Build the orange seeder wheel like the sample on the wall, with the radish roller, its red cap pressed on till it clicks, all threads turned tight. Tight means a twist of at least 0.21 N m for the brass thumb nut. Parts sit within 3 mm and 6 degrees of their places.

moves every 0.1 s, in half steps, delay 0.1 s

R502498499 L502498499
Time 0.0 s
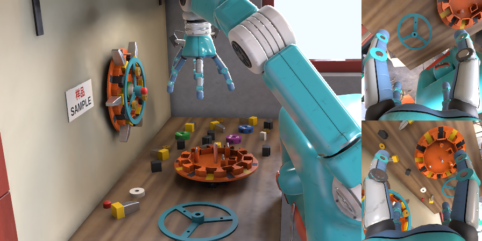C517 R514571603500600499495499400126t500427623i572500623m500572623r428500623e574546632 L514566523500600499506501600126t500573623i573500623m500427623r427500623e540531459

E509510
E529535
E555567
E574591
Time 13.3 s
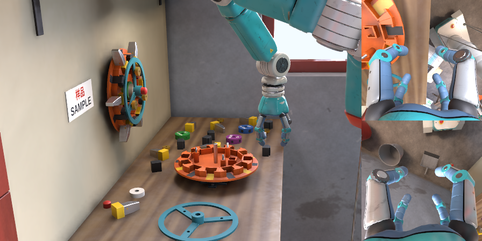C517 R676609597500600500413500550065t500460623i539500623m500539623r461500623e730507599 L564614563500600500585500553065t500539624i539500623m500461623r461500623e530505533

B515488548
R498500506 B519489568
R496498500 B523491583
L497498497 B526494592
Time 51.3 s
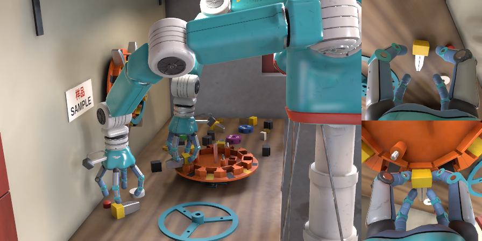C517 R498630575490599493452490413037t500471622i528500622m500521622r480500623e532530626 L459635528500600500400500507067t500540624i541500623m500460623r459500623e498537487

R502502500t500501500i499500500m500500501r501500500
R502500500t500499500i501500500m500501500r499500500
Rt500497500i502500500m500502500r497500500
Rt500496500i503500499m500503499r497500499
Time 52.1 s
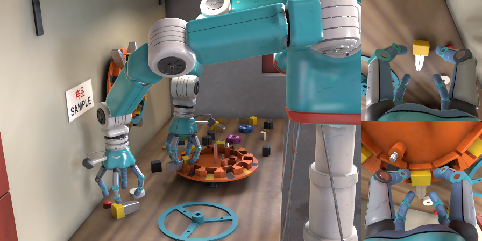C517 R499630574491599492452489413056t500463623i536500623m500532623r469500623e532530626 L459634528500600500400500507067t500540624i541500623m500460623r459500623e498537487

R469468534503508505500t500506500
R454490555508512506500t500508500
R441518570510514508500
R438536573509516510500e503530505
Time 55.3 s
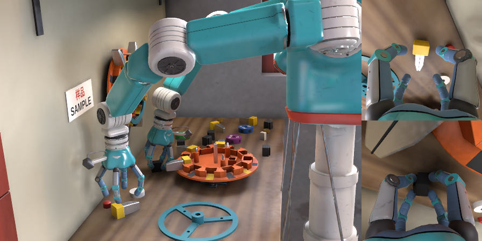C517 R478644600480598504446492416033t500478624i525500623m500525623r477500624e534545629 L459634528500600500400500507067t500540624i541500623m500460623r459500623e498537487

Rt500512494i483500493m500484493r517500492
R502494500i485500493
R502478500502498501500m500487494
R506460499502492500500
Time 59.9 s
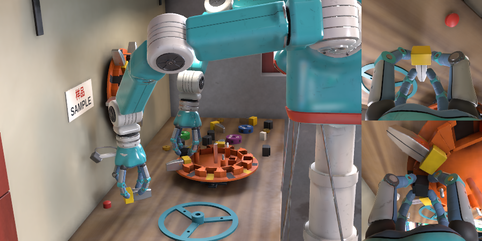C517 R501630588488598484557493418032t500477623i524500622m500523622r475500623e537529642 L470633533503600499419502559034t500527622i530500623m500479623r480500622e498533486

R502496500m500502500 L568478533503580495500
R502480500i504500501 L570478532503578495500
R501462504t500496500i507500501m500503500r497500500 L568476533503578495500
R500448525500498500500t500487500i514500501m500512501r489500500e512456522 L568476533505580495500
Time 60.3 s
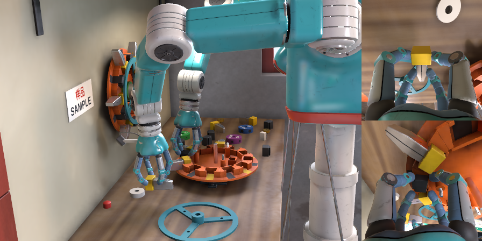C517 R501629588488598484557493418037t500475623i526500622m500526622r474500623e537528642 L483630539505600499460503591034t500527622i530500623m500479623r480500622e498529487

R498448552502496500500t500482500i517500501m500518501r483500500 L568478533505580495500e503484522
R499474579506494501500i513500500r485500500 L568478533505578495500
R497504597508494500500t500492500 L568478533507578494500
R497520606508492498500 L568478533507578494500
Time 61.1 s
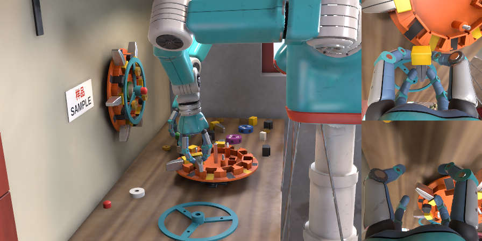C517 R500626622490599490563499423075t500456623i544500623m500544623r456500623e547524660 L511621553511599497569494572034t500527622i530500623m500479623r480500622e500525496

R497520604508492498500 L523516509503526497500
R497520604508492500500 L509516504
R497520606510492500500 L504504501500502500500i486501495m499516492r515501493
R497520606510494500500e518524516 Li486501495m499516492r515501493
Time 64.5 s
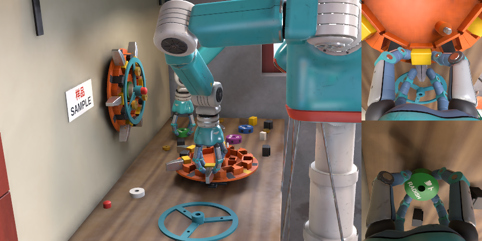C517 R499641677494600504571507430048t500469623i531500623m500531623r469500623e558543669 L518632555499600501585501553035t500527622i530500623m500479623r480500622e502529504

R524462412498544499500e489438499 Lt500502500i502500500m500498500r498500500
R526468403498550499500e481444488 Lt500503500i504500500m500497500r497500500
R527470401498554499500e477448481 Lt500504500i505500500m500496500r496500500
R529470400498556499500 L502496500t500511501i511500501m500484500r484500500
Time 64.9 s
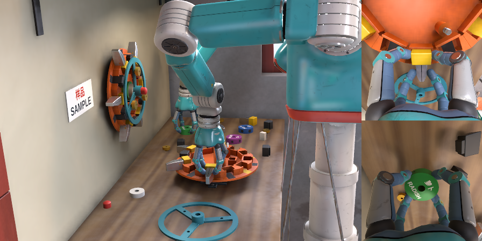C517 R504634658496600504545505411048t500469623i531500623m500531623r469500623e556530669 L518632555499600501585501553040t500530622i532500622m500476623r477500623e502529504

R529468400498554499500 L502482500t500512501i512500501m500486500
R529470400500554498500 L498464499t500505501i508500501m500492500r492500501
R529470400500556498500e468470461 L473454500500506500500t500499500i501500500m500497500r497500500
R527470399500556498500 L447460501500516502500t500496500i495500500r499500500
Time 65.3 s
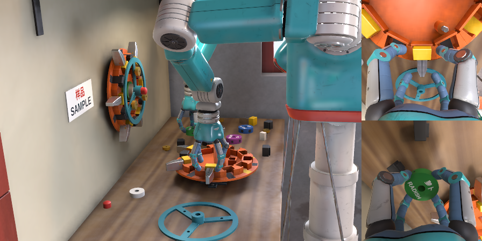C517 R510628636498600505506505400048t500469623i531500623m500531623r469500623e550522664 L517627555499600501585501552063t500540623i542500623m500464623r464500623e502527504

R526468399500554498500 L422488501503522503500
R527470401500554500500 L405518501503526503500
R527470401500554500500e468482446 L399532500501528504500
R527470401501554498500 L397534501501530504500
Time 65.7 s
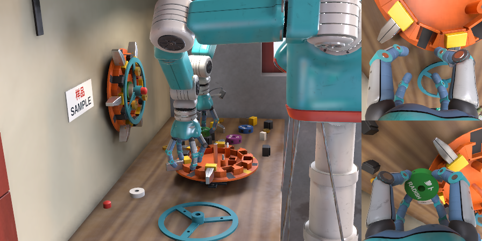C517 R516622614501600505467505406048t500469623i531500623m500531623r469500623e544517654 L499627555498600502593501537060t500537623i538500623m500463623r463500623e500527499

R526470399501554498500 L400534502503530503500
R527470401502554500500 L400532502503530505500
R526472407502552500500 L403530501501528506500
R523478418502546500500 L414528501501526506500
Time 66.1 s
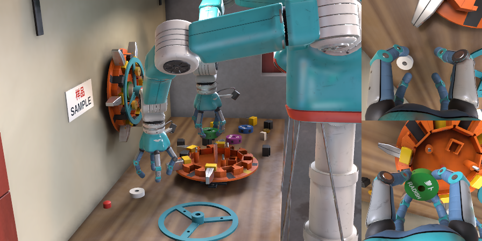C517 R521616593503600506433506426048t500469623i531500623m500531623r469500623e537514641 L477634556496600504599503516060t500537623i537500623m500463623r463500623e501539498

R517498444500530500500e485504454 L436524501501518504500
R508514473500514500500 L463518499499512504500
R504512491500506500500 L484508500
L494500501500502502500
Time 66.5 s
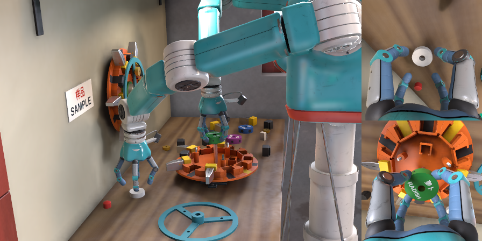C517 R524617582505600506420507440048t500469623i531500623m500531623r469500623e534515632 L465640556495600504600505504060t500537623i537500623m500463623r463500623e505550503

R502498500
hold
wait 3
R502498501
hold
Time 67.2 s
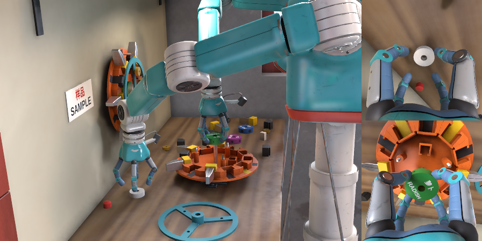C517 R524617582505600505420507440048t500469623i531500623m500531623r469500623e534516632 L465640556495600505600505504060t500537623i537500623m500463623r463500623e506550504

hold
hold
L504512499e499514496
R502500500 L506526499t500495500i495500500m500505500r504500500
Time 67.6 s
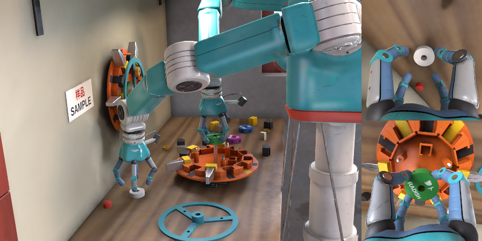C517 R524618583505600505420507440048t500469623i531500623m500531623r469500623e534516632 L465640556495600505600505504060t500537623i537500623m500463623r463500623e506550504

R504500499 L506532499r505500500
R502500500 L502526500t500494500i494500500m500505500r505500500
R502506500 L504518499t500494500i494500500m500505500r505500500
R502508500 Lt500494500i494500500m500505500r505500500
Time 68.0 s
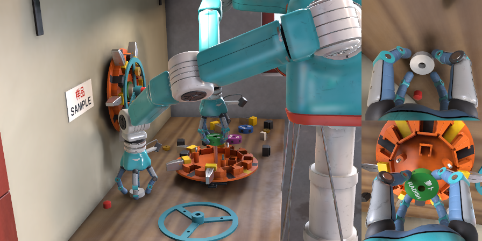C517 R524618583505600505420507440048t500469623i531500623m500531623r469500623e534517632 L465647556495600505600505504049t500531623i532500623m500468623r468500623e508556505

R502510500 Lt500494500i494500500m500505500
R502510500 Lt500494500i494500500m500505500r505500500
Lt500494500i494500500m500505500
L502502500t500499500i497500500m500501500r505500501
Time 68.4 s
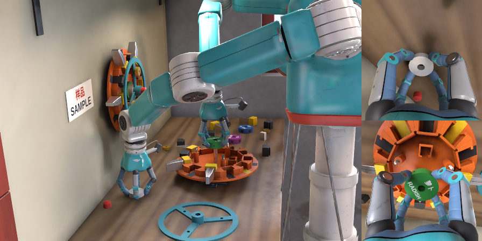C517 R524621583505600505420507440048t500469623i531500623m500531623r469500623e533519632 L466647556495600505600505504038t500524624i526500624m500473624r472500623e508557505

L500502500i500500499r504500500
R500498500 Lt500498499i497500499m500503499r501500500
Lt500493498i490500497m500509497r506500498
Lt500488496i484500494m500515494r512500495
R502500500 Lt500486494i481500492m500519492r517500493
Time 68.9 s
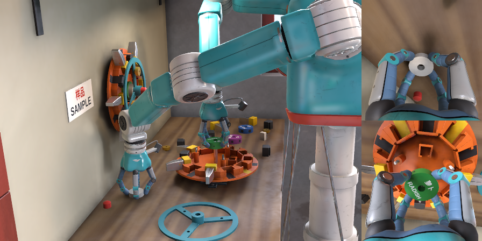C517 R524621583505600505420507440048t500469623i531500623m500531623r469500623e533519632 L465647556495600505600505504037t500524623i525500624m500474624r475500623e509557506

R502514500
R502530500
R502544500
R502550500
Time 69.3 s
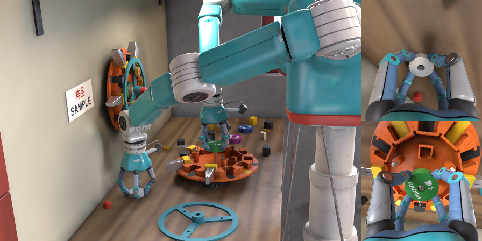C517 R524625583505600505420507440048t500469623i531500623m500531623r469500623e533522631 L466647556495600505600505504034t500522623i524500623m500474623r476500623e509557506

R502544500
R502530500
R502514500e499508494
hold
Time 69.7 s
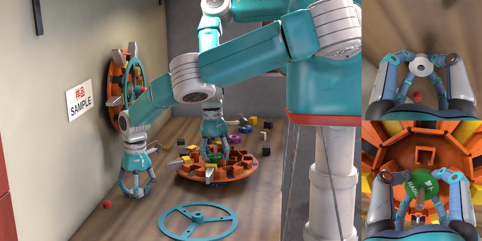C517 R524634583505600505420507440048t500469623i531500623m500531623r469500623e532530629 L466647556495600505600505504034t500522623i524500623m500474623r476500623e509557506

R502498500
hold
Rt500509497i488500496m499487496r513500496
Rt500503499i496500499m500495499r505500499
Rt500499500i501500500m500501500r499500500
R502496500t500498500i502500500m500502500r498500500
Rt500497500i503500500m500503500r497500500
Rt500496500i504500500m500504500r496500500
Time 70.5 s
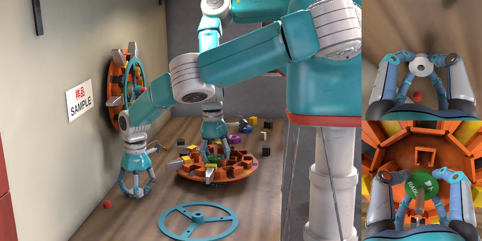C517 R524635582505600505420507440053t500467623i533500623m500534623r466500623e532529629 L466647556495600505600505504034t500522623i524500623m500474623r476500623e508557505

R500498500t500494500i506500500m500506500r494500500
Rm500504500r496500500
hold
hold
hold
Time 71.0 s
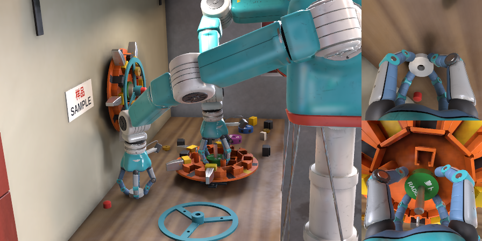C517 R524635582505600505420507440064t500461623i539500623m500539623r461500623e532530629 L466647556495600505600505504034t500522623i524500623m500474623r476500623e508557505

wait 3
R500494500 L502498500
R500480500 L502482500
R500460502t500498500i502500500m500502500r498500500 L504458501
R504436516500498500500 L516430506500498500500
R506422533498494500500t500499500 L534416514
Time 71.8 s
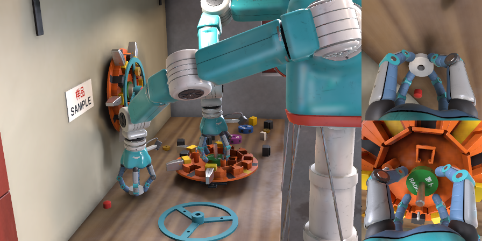C517 R524631583505600505420507440065t500460623i539500623m500539623r461500623e533526630 L466644556495600505600505504034t500522623i524500623m500474623r476500623e506553503

R508444566498488500500e525444560 L562422526500498500500
R511476594498484500500e532464570 L585440537500496500500
R512498608498482500500 L597456544500496498500
R511508611498480500500 L602466547500496498500
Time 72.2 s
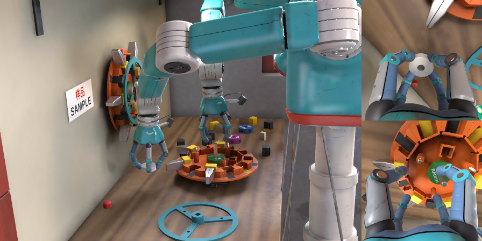C517 R525620596504600505425506434067t500459623i540500623m500540623r460500623e538515642 L478628561494600505600506506034t500522623i524500623m500474623r476500623e501537500

R511514611498480500500 L604468546
R512514608498482500500e554504575 L604468544500496500500
R512512606498482500500e563514579 L604468544500496498500
R510512607498480500500e568520576 L604470544500496498500
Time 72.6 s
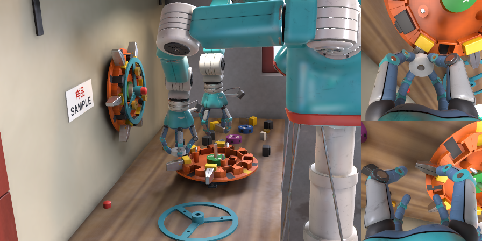C517 R527623620503600503435504424067t500459623i540500623m500540623r460500623e548515660 L499622571494600505599506509034t500522623i524500623m500474623r476500623e504529508

R509512611499480502500e570518567 L597470544500496500500
R510512609499480502500e565514554 L588476538500496500500
R510512607500480502500e571520553 L560494524
R508512609500480500500 L532514513
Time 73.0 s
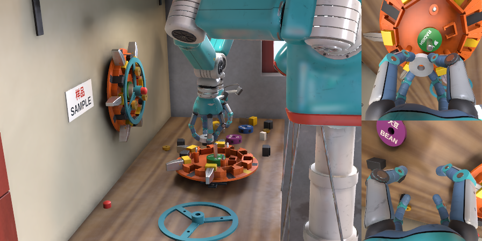C517 R529626644502600502447503415067t500459623i540500623m500540623r460500623e564518675 L520616581494600504599505512034t500522623i524500623m500474623r476500623e509525519

R509514611500480500500 L511514503
R508514609499480502500 L504504501
R510512609499480502500
R510512609500480502500
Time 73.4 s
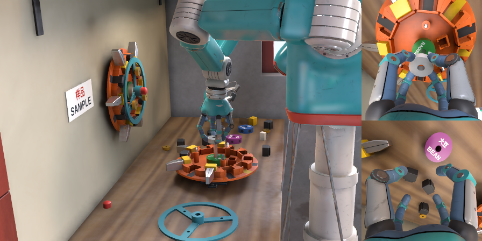C517 R531629668501600501460502408067t500459623i540500623m500540623r460500623e576521682 L524619582494600504599505512034t500522623i524500623m500474623r476500623e511526521

R509512605500482500500
R508510593500482500500
R507512568500486500500e507518502
R504512540500492502500
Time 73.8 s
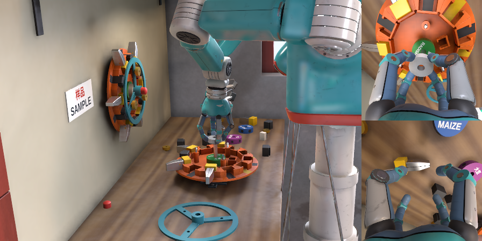C517 R533632690501600500472500404067t500459623i540500623m500540623r460500623e582526685 L524619582494600504599505512034t500522623i524500623m500474623r476500623e511526521

R502506516500496502500 Lt500488495m501518493
hold
hold
R502498500
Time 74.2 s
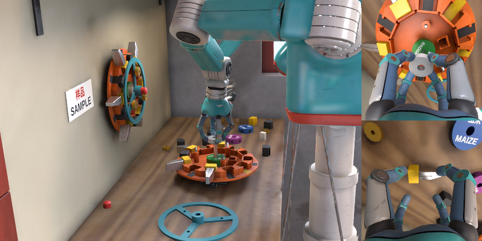C517 R534634696500600500476500403067t500459623i540500623m500540623r460500623e582528685 L524619582494600504599505512034t500522623i524500623m500474623r476500623e511526521

R502500500
R502514501500502500500 L502498500
R503530503t500504500i496500500m500496500r504500500 L504500501
R503536503500502500500t500505500i495500500m500495500r505500500 L504502501
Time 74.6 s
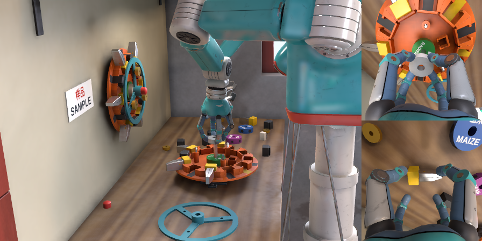C517 R534638696500600500475500403066t500460623i540500623m500540623r460500623e582531685 L524619582494600504599505512034t500522623i524500623m500474623r476500623e511527522

R500534502t500505500m500495500r505500500 L502504500m501518493
R500520500t500505500i495500500m500495500r505500500 L502506500m501518493
Rt500505500i495500500m500495500r505500500 L502506500m501518493
Rt500505500m500495500r505500500 L502508500m501518493
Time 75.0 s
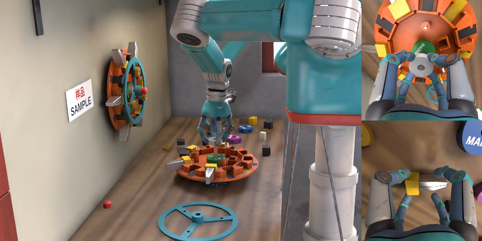C517 R534643696500600500475500403055t500466623i535500623m500534623r465500623e580535684 L524620582494600504599505512034t500522623i524500623m500475623r476500623e511528522

Rt500505500i496500500m500495500r505500500 L502510500m501518493
Rt500505500i496500500m500495500r505500500 L502506500m501518493r516500493
Rt500501500i496500500m500495500r501500500 Lm501518493
Rt500499500i496500501m500495500 Lm501518493
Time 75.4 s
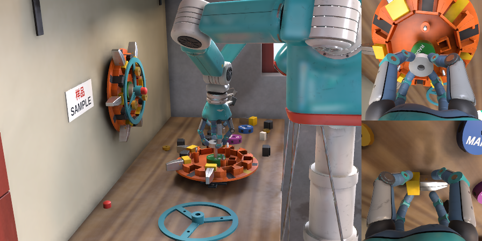C517 R534643696500600500475500403044t500471624i530500623m500529623r469500624e580535684 L524622582494600504599505512034t500522623i524500623m500475623r476500622e512529522

Ri496500501m500495500 Lm501518493
Ri495500500m500495500 Lm501518493
Ri494500500m500495500 Lm501518493
Ri494500500m500495500 Lm501518493
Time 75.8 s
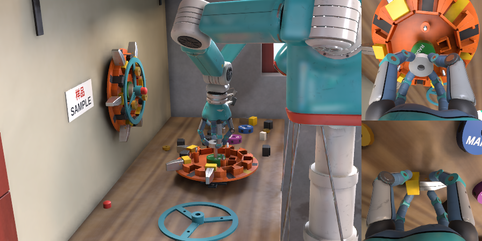C517 R534643696500600500474500403040t500469624i525500624m500523623r469500624e580535684 L524622582494600504599505512034t500522623i524500623m500475623r476500622e512529522

Ri494500500m500494500 Lm501518493
Rt500504499i495500498m500496498r506500499 Lm502518493
Rt500509497i490500495m500490495r512500496 Lm502518493
R502498500t500513496i484500492m500484492r518500494 L502500500m502517493
Rt500512496i484500492m500484492r517500494 L502518500m502517493
L502536500m502518493
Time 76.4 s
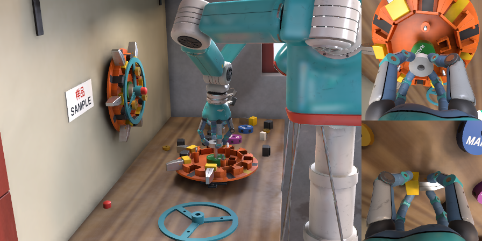C517 R534643697500600500474500403035t500471623i521500623m500520623r471500623e580535684 L524622582494600504599505512034t500522623i524500623m500474623r476500622e512529522

L502540500m502518493
L502532500m502517493
L502518500m502517493
L502504500m502517493
